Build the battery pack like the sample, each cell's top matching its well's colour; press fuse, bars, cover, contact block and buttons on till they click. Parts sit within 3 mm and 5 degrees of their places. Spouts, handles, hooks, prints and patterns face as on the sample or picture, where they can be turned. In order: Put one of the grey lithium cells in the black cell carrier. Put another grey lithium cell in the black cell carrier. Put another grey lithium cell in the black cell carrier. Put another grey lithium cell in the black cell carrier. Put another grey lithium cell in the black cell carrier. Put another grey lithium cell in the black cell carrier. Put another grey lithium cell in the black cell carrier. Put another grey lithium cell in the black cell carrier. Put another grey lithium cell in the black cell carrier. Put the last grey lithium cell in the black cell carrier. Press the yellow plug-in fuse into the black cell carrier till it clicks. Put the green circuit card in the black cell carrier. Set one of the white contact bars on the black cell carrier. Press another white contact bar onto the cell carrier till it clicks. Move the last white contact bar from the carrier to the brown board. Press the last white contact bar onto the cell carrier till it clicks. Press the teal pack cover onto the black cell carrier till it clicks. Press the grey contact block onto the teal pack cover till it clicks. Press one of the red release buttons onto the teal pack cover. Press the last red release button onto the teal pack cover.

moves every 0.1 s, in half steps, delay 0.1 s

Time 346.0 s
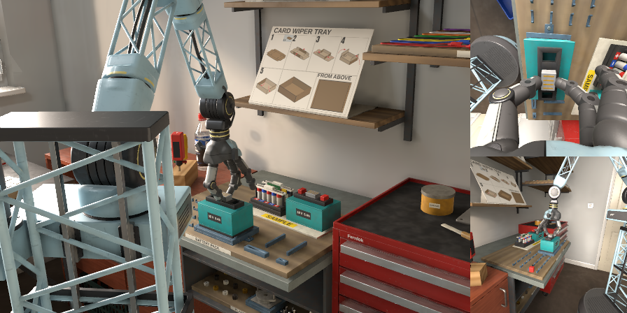C517 R489650647503600501569497573021t500476675i530595676m500521677r470597676e461480594

R500500500
hold
hold
hold
R500500500
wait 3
Rt500513495m500480492
Rt500504499m500494498
Rt500499500m500501500
hold
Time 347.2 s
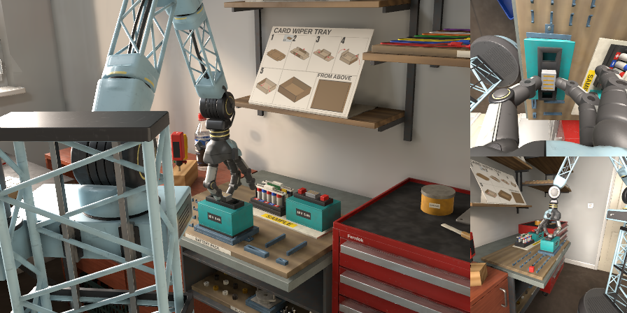C517 R489650647502600501569498573023t500475675i530595676m500522678r470597676e461480594

Rt500499500
Rm500501500
Rt500497500m500503500
Rt500496500m500505500
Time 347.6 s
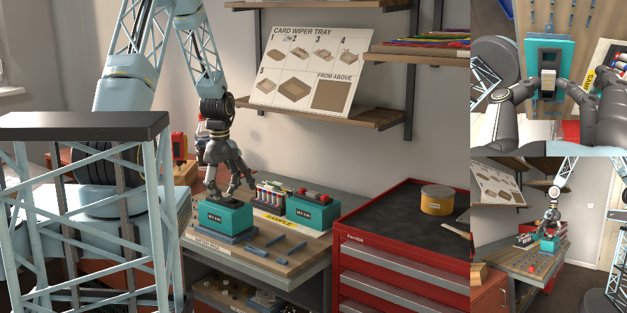C517 R489650647502600501569498573026t500473676i530595676m500523678r470597676e461480594

Rt500496499
Rt500498500i500511494m500503500r500510494
R500498500t500502500i500530481m500498500r500528481
R500492500t500504500m500496500r500526482
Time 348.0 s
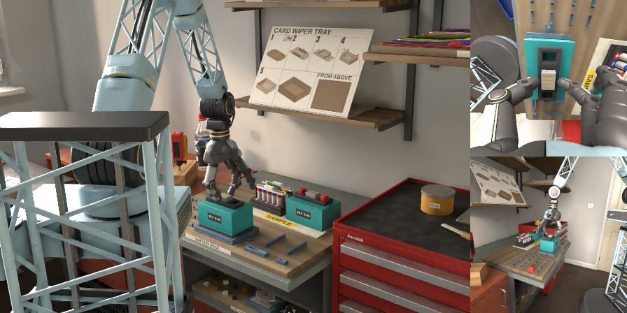C517 R489650647502600501569498573034t500470675i530600674m500527678r470601673e461480594

R500484500
R500484500497500501500t500504500m500496500
R500490500497500503500t500504500m500496500
R500492500m500496500
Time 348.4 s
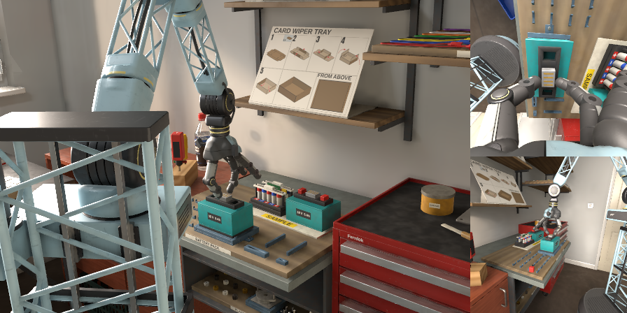C517 R489647647502600501569498573026t500474675i530624658m500523678r470624658e461479593

R502492501498500504500t500504500m500496500
R500494500t500504500m500496500
Rm500496500
Rt500504500m500496500
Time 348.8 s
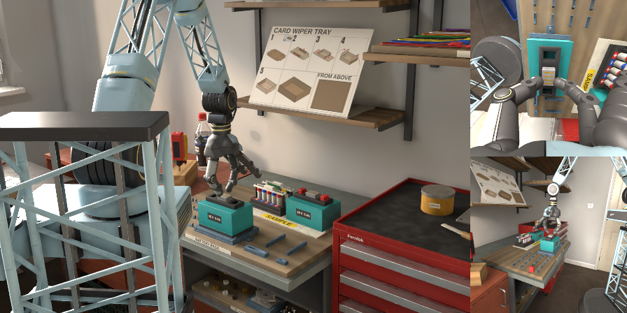C517 R489646647500600499569501573016t500478675i530624657m500518678r470624657e462478592

Rt500504500m500496500
Rm500496500
Rt500504500m500496500
Rt500504500m500496500
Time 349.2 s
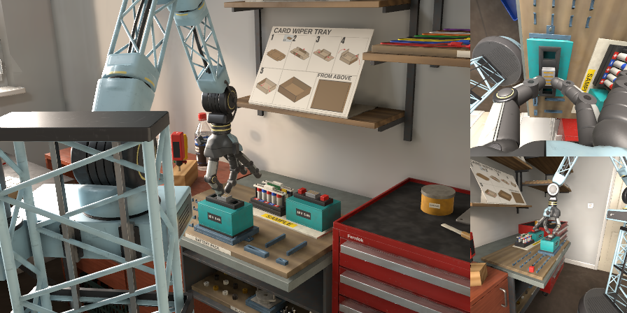C517 R489646647500600499569501573008t500482675i530624657m500514678r470624657e462478592

Rm500496500
Rt500504500m500496500
Rt500504500m500496500
R501506498
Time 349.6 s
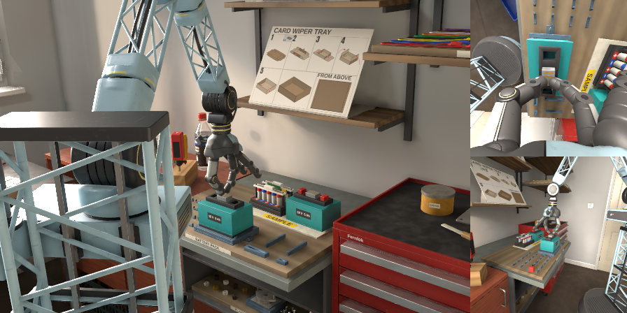C517 R489646647500600499569501573000t500486675i530624657m500509678r470624657e462478592

R503512497t500504500
R503514497t500501500m500498499
R503518499t500506498i500498501m500490496r500497502
R503524499t500512494i500495504m500479490r500493506
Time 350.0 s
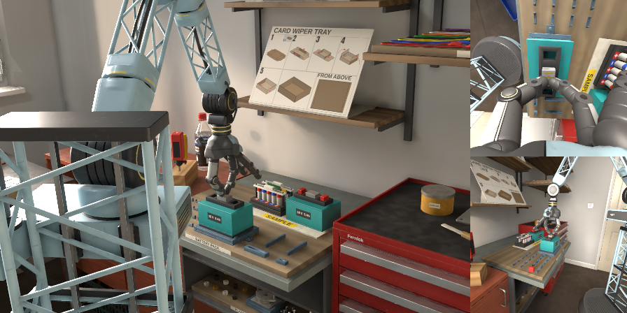C517 R489646647500600499569501573000t500488676i530624657m500508678r470624657e463479593

R503526499501500498500t500518492i500492506m500472485r500493506
R504532500t500517492i500492506r500492506
R504536500i500492506r500492506
Ri500492505r500492506
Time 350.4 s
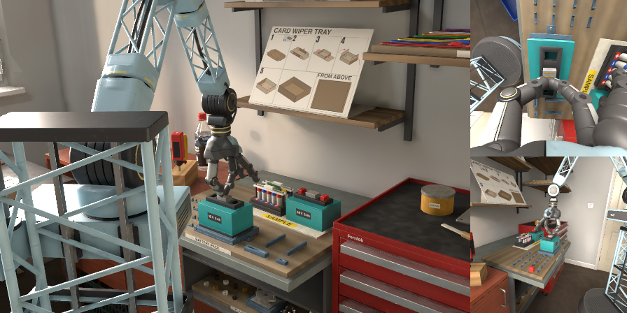C517 R489647647500600499569501573000t500489674i530616664m500506677r470616664e463479593

R504532502i500492505r500492505
R504522500i500492505r500492505
R504512500i500492505r500492505
R504500500i500492505r500492505
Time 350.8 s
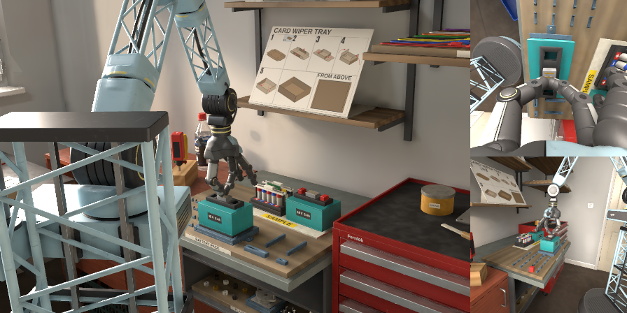C517 R489647647500600499569501573000t500489674i530607670m500506677r470606670e463479593

R504492500i500492504r500492504
R503490499i500492504r500495502
Ri500493503r500497501
Ri500496502r500496501
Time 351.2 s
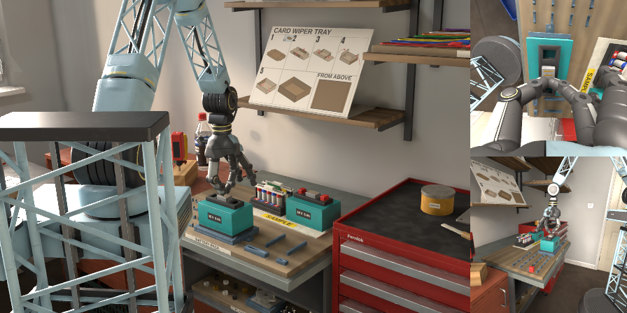C517 R489646647500600499569500573000t500489674i530598675m500506677r470598675e462478592

hold
R497494501
R494472504
R489452511502500501500t500510495i500492503m500482491r500493503
